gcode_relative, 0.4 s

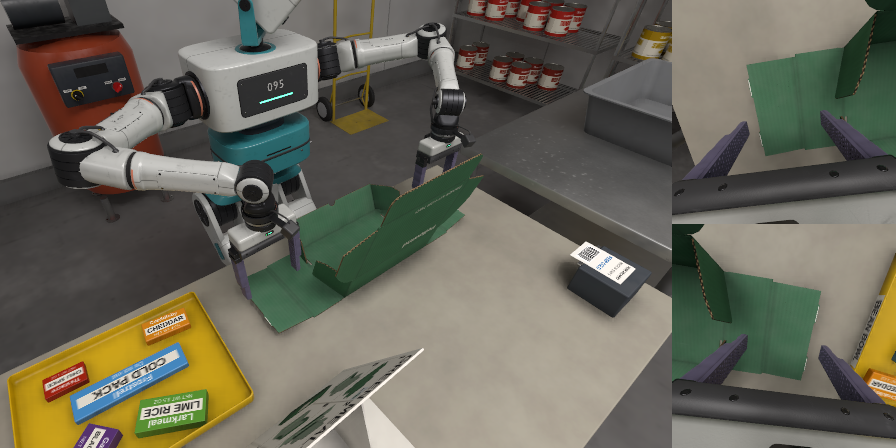R 459 -244 69, 0 3 -100, -1 -100 -3, 115. L 466 285 69, 0 -3 -100, -1 -100 3, 115. Base. Camera 999 -524 734, -58 49 -65, 64 76 1

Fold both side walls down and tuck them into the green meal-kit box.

T1 G91 G1 X1.0 Y-0.1 Z-43.6 A0.0 B0.0 C0.0 S115.7
T2 G91 G1 X3.7 Y0.1 Z-43.8
